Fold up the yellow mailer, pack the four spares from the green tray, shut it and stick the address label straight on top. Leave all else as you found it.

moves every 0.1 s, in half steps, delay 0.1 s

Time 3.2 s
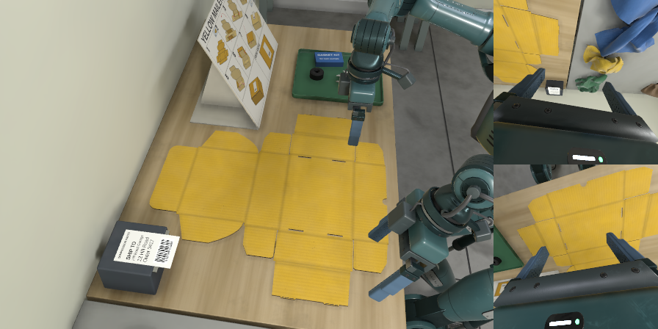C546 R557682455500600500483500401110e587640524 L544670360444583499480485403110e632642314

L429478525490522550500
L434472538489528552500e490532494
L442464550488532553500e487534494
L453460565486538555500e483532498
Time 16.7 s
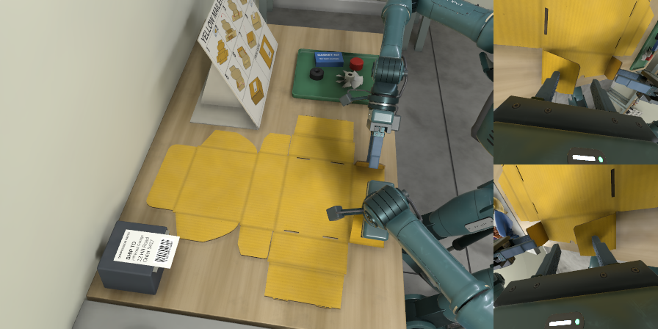C546 R573714452488579440516561578060e602659555 L566715423512579560516439578060e596669324

R495526482 L504528517
R498522493 L502522507
R500514500
L500506500
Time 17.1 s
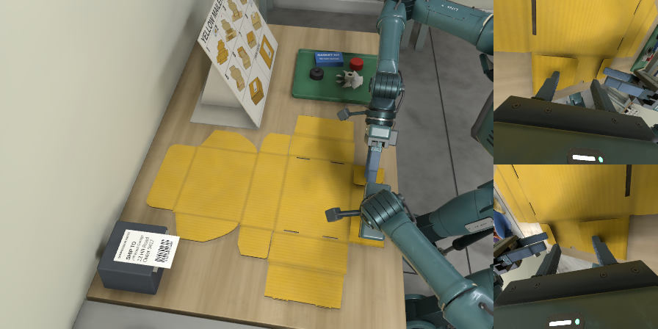C546 R572719448488579440516561577059e600660553 L567720426512579560516438577060e594671325

hold
L500504500
R500500500 L500496500
R500460500 L500458500
R497418503 L497416497
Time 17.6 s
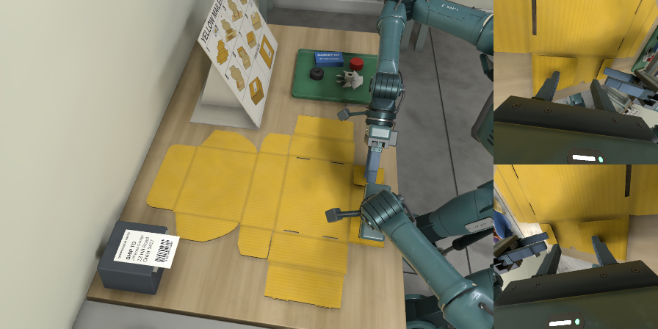C546 R572718448488579440516561577060e600659553 L567719426513579560516438577060e594670325

R484408521503500500500 L479410487496500502500
R467428543507498498500 L453426474490502502500
R449460564514498496500 L428458463485504502500
R439486577520498496500 L414486456480502504500
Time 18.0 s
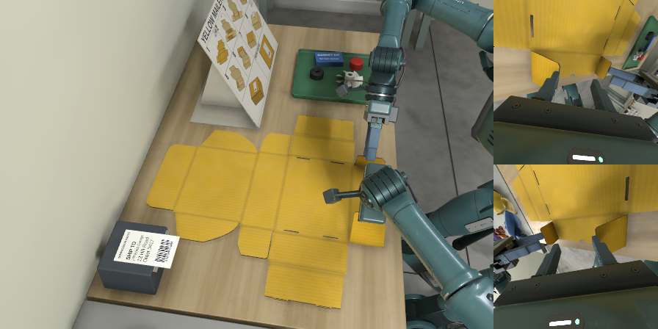C546 R567701455488581443516558580060e603652556 L559702422512582556517443580060e591665327

R432502579524496497500 L405502453479502505500
R427508577525496496500e489484485 L402510456476504506500
R420518568525498496500 L400518468475504507500
R417526560524498497500 L398526476475502507500e451492552
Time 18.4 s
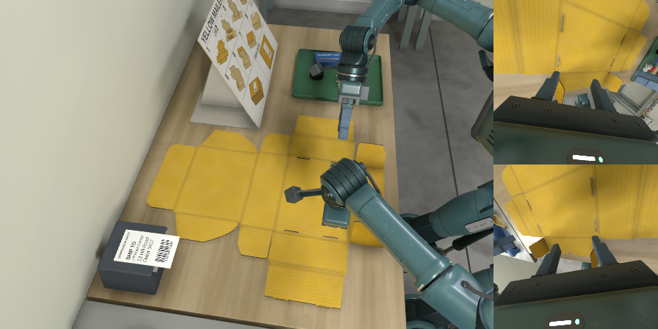C546 R551702472492591458515543589060e602649553 L539702413510590541521457588060e582664335

R415532556524498497500 L397532481476502506500e450490560
R414532555525498496500 L397534483476502508500e447490568
R415536553525498496500 L399536485476502508500
R421542547524498497500 L406544486475502507500
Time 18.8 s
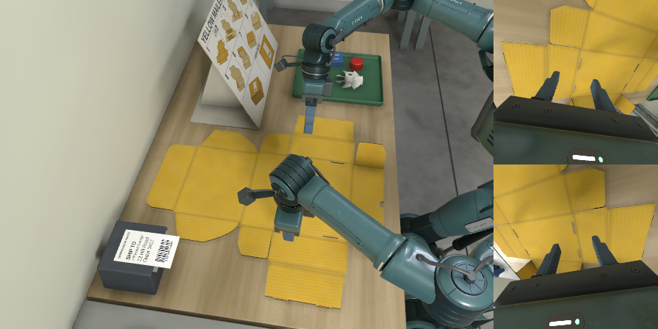C546 R533708484496597475515525596060e593650543 L517709409506597525525474593060e571662350

R444568533525498499500 L431568490475502507500
R470586519523498499500 L464586495476502508500
R488568508514498499500 L486568495486502506500
R496536502 L496540499
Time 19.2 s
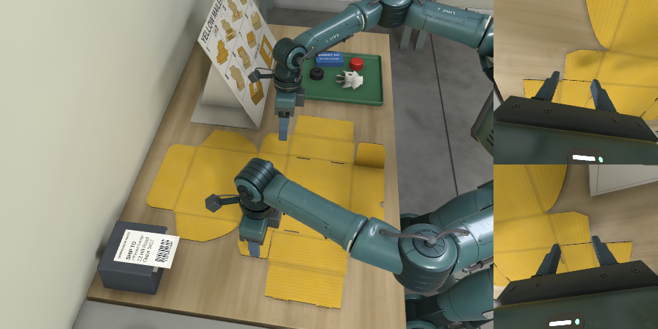C546 R522723491499600491513509599060e587657533 L505723407503600508527491596060e566666360

R500520500 L500522500
R501520499501500501500 L500520500499500501500
hold
R499506499 L500506500
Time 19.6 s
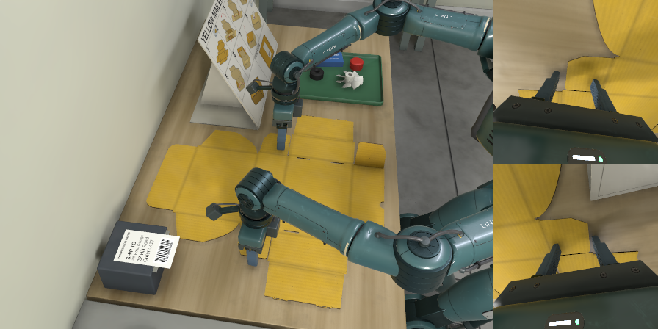C546 R522727491499600493513508599060e587658532 L504728407502600507527493596060e566668361

hold
hold
R493506493 L500504516
R487504491 L500504527501498499500
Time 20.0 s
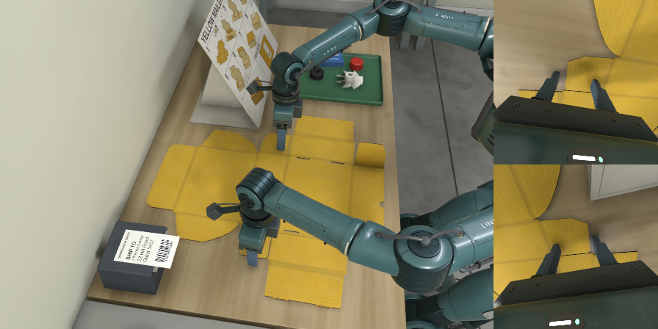C546 R522727491499600493513507599060e587658531 L504728407501600507527493596060e566668361

R488504489498498506500 L499502526503498503500
R491502492499498510500 L501502514505500510500
R493502493501500523500 L500502508507498519500
R494500495502502534500 L500500506509498529500
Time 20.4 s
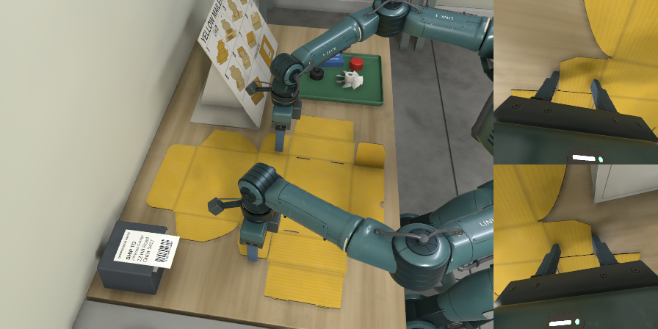C546 R521727490494600495513506599061e587657533 L504728410496600508526494596061e567668358

R497498495501504535500 L500498506509494532500
R497494495500508530500 L500496506510490528500
R497486495493512520500 L499486507514488515500
R497478492486512509500 L499478507516490503500
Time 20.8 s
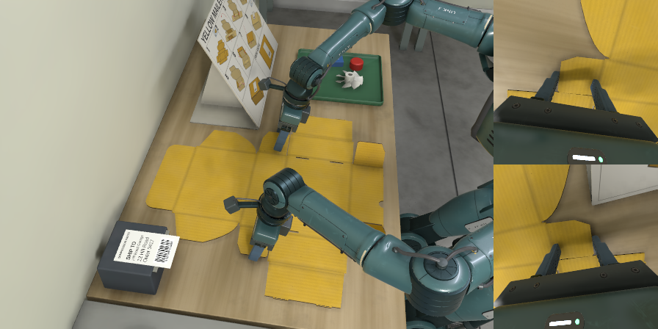C546 R520726490471596498517507598061e591653540 L504727410474596513522493597061e572668349

R497482495 L499482507511494499500
R498492493494502500500
L500498506
hold
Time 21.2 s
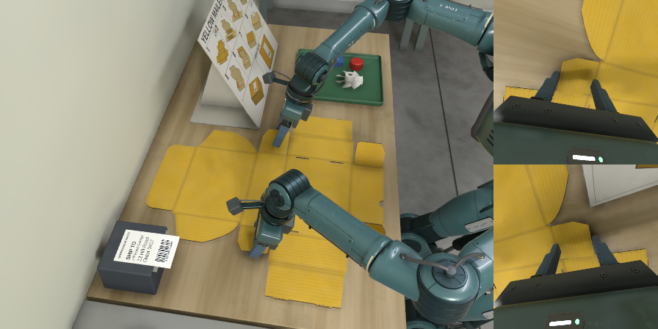C546 R520723489469595494521513597061e592653541 L504724411473595517518487598061e572668348

R501496493494498500500 L502496507504502498500
R496480486483494498500 L502480515516502491500
R493462478467492495500 L504462522530504484500
R492454466458492493500 L506454535537508479500
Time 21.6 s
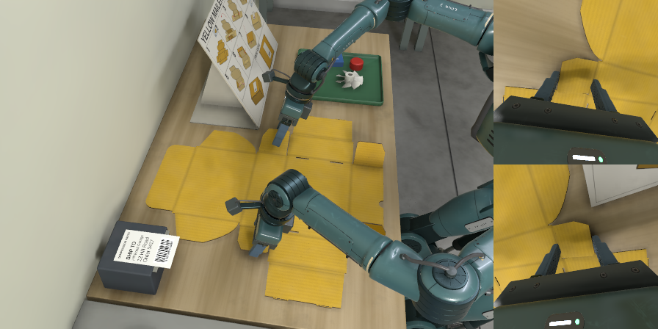C546 R519720489470595486519520596062e593654544 L504721411478595524517480596062e573668348

R490458457457492491500 L508458545537508477500
R489466450464492489500 L509464550530508478500
R490468443470492489500 L509468556524508479500
R489480437470492492500 L511480563523508480500
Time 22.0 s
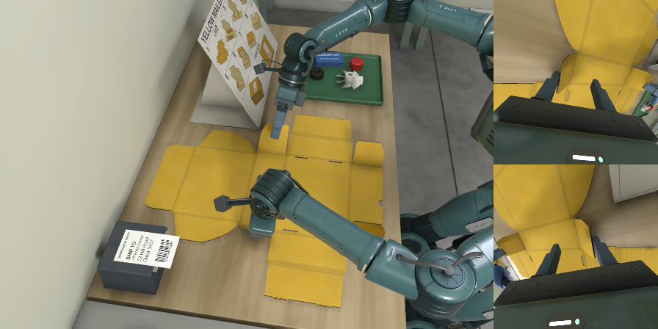C546 R517712480479589459517544588060e592658542 L506712421495589546517456588060e570668353

R489498437471492493500 L511496563523508483500
R490518443477492493500 L510518557520508486500
R490532448483494493500 L507532549516508488500
R491536459490496496500 L507536541
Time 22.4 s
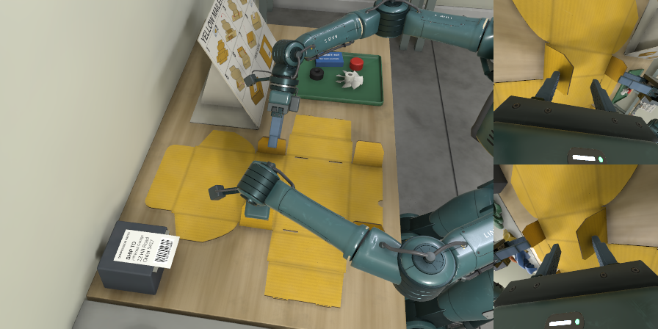C546 R515712467487581442515559579060e588666534 L508713434509580559515440579060e566673362

R493534469 L505534531
R498528482 L502528518500500500500
R500524492 L500522508
L500514500
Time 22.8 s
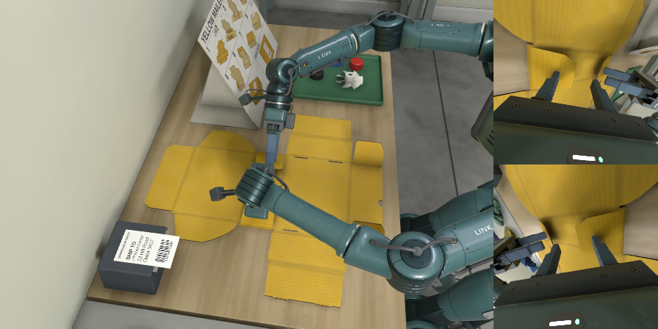C546 R514719461489579440514561578060e586669530 L509720439512579560515438577060e566676365

hold
hold
R499464501499500499460 L500474500499500499531
R503422503500500500460 L500448500
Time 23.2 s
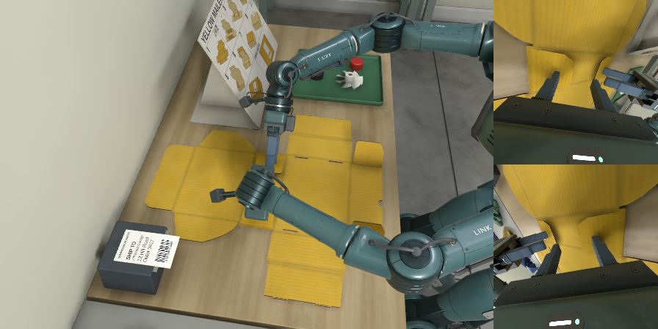C546 R514719461489579440514561578060e586668530 L509720439512579560515439577060e566675364

R522412514507502501460 L503432500
R546432530514502499460e520440547 L511436499
R565464544523500499461e532440558 L530454500493500505500
R578488551528500498500e536452559 L549476498485498508500e512474460
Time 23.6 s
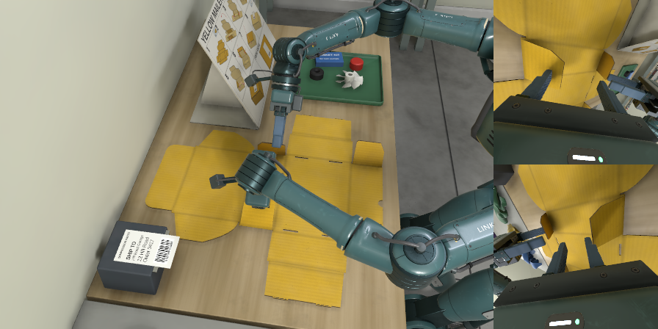C546 R520703465488583446515556582025e591656539 L511707439511580559515440578091e566670361

R589500544531502498500e539456553 L559496497477496511500
R594500536531502498500 L562506496470498513500
R599502515532502497500 L563516495468498515500
R597500496534502498500 L562516494468496515500
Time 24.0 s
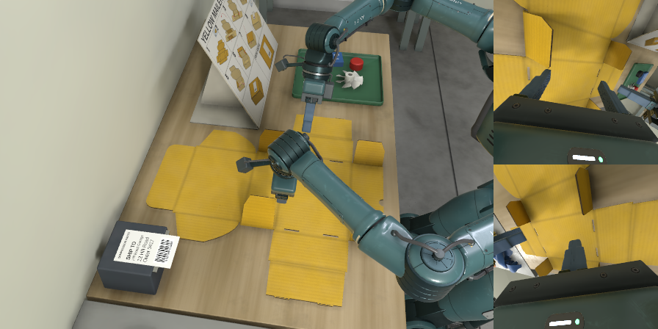C546 R540702474488593466517535592000e598646548 L524706438502590543519457588091e569664354

R600500484534500498500 L562518494467496516500
R599500481532500497500 L558524495467498516500
R601500480532502497500 L548538497468498515500
R598500480531502498500e490450454 L531550498470496513500
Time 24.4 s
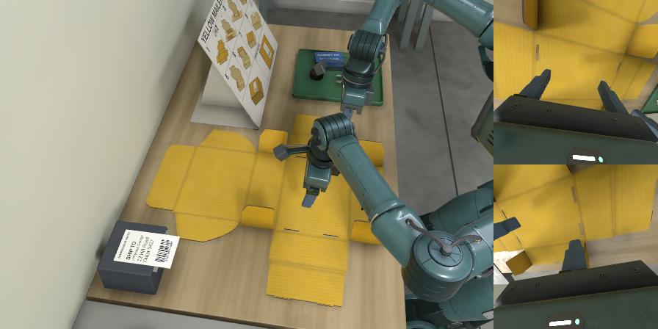C546 R562702471489599490518512598000e598636544 L537711437488597520520482596091e568660355

R598500480520500499500e497458465 L515560498474496511500
R597504482e502474483 L504562498478498510500
R587524484 L500552500488500505500
R569546486 L500538500496500502500
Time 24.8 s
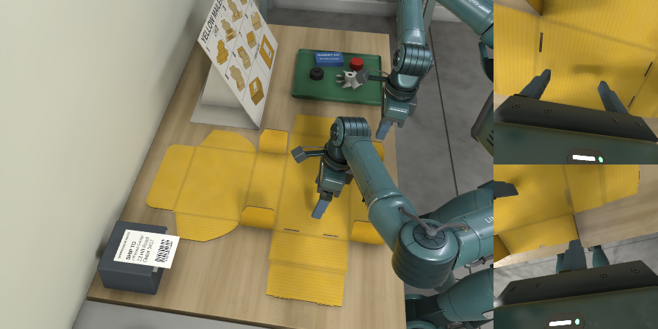C546 R583703467489599502518500598000e597630538 L540723437480598502519502598091e566663361

R529568494 L500532500
R494574500 L500528500
R487550502 L500528500
R493518502
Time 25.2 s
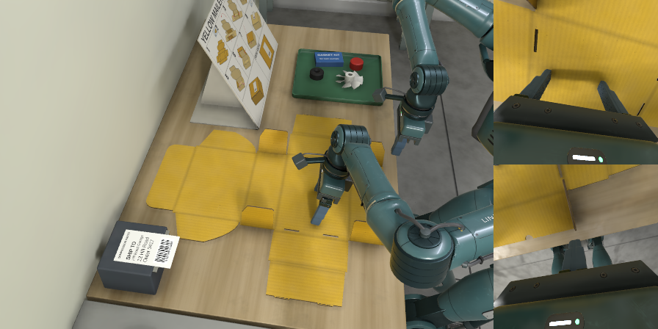C546 R588717466490599502518500598000e593636536 L540727437479598504519500598089e566665361

hold
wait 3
R496500502
hold
hold
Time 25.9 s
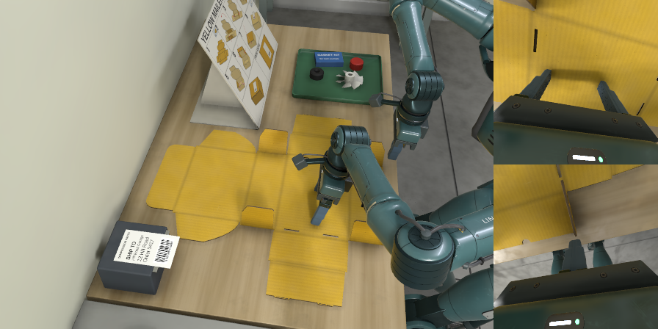C546 R588717466490599502518500598000e593636536 L540727437479598504519500598089e566665361

hold
R485496505
R475490510
R471480509
R468472506
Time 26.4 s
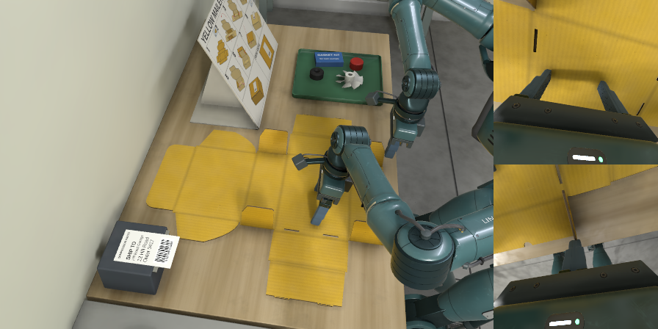C546 R585716467490599502518500598000e594636538 L540727437479598504519500598089e566665361

R461470508
R457472510
R450480509
R447486509
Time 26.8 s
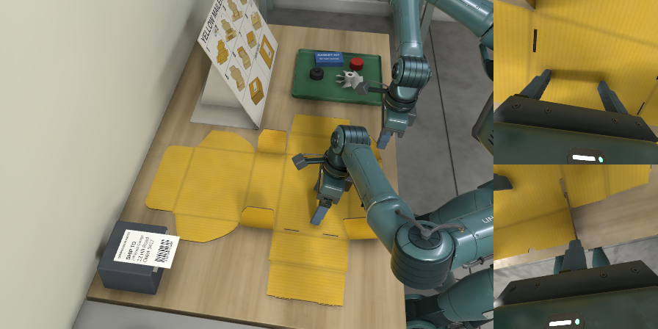C546 R578709469491600502518500598000e596634540 L539727437478598504519500598090e566665361

R445494510e500498497
R445502510
R445510510
R448518510
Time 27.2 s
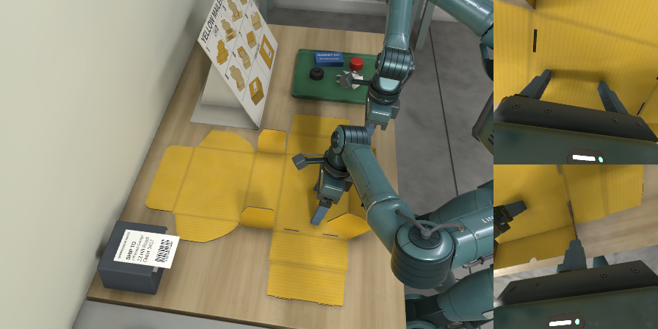C546 R568706470490599502518500598000e596634539 L539727437478598504519500598090e566665361

R451526510
R455526508
R461494508500500503500
R459462509503500508500
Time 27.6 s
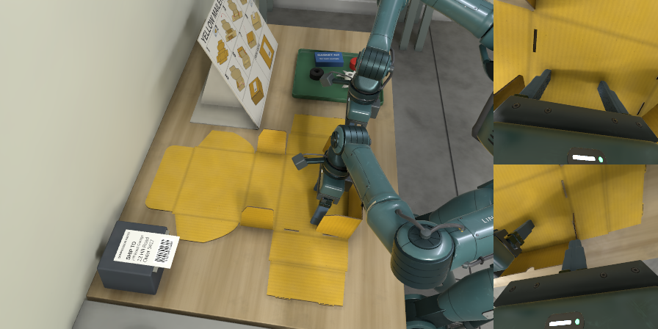C546 R558708472489599502518500598000e594636538 L539727437478598504519500598090e566665361

R434460514502500513500
R413486516502500513500
R403500518502500513500
R402502517502500513500e484508475
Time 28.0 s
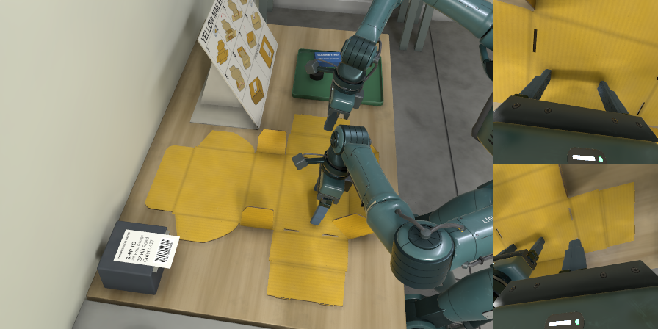C546 R543701475480598504518500598000e593636536 L539727437479598504519500598090e566665361

R402502517502500513500
R403504518502498513500
R403504518502500513500
R401504519502500513500
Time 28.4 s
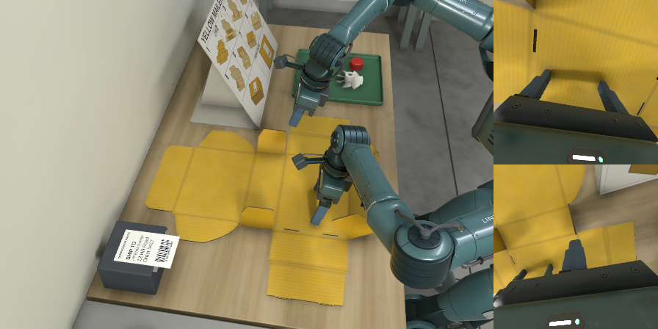C546 R522701479472596505518500598000e589639529 L539727437479598504519500598090e566665361

R405514517502500513500
R412528515504500514500
R437558511504500514500
R459578507502500513500
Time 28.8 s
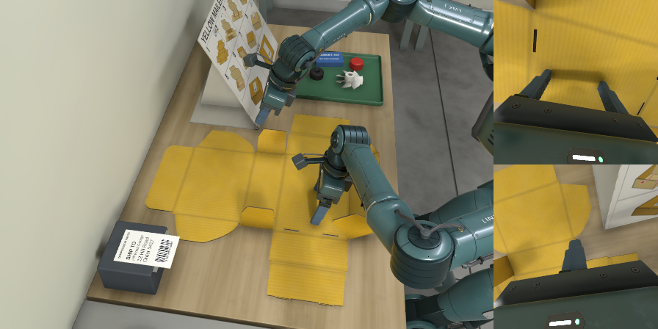C546 R503705483463593507518500598000e584647521 L539727437479598504519500598090e566665361

R480556504500500508500
R493522499
hold
hold
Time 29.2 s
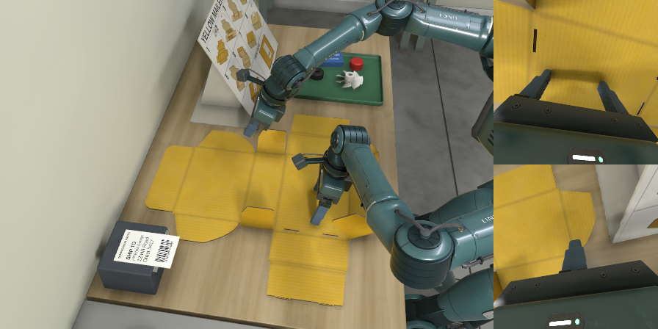C546 R500714483458591508518500598000e583651521 L539727437479598504519500598090e566665361

hold
hold
R499504501
hold
hold
